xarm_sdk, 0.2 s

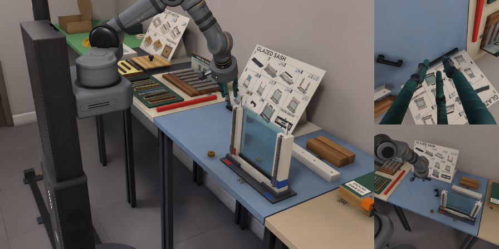R 591 -8 135, 39 28 -88, -38 92 13, 42. Base. Camera -292 -1225 769, 44 78 -45, 87 -49 1
arm.set_servo_cartesian([591.2, -8.1, 134.7, 171.8, 27.7, -161.3])
arm.set_gripper_position(276)
base.move(0.0, 0.0, 0.0)

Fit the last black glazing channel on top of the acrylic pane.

arm.set_servo_cartesian([635.4, 17.3, 127.7, 177.8, 22.5, -156.8])
